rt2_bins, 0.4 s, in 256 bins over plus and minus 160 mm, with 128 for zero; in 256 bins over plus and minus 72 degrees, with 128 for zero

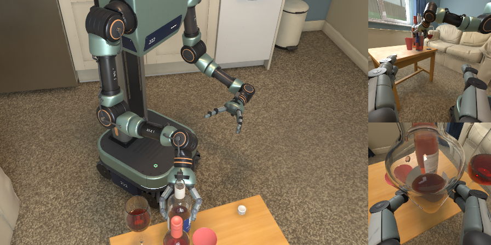R 524 -462 617, 41 -71 -57, -87 -50 0, 66, tips 0 -44 145, 12 39 147, -12 40 147. L 410 22 584, 5 -100 1, -100 -5 0, 126, tips 0 75 145, 12 -74 147, -12 -74 147. Camera 840 -930 1543, -40 61 -68, 83 56 2

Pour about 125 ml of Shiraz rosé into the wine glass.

0 128 128 128 128 128 128 151 128 128 128 128 128 128 128 128 128 128 128 128 128 128 128 0 128 128 128 128 128 128 128 128 128
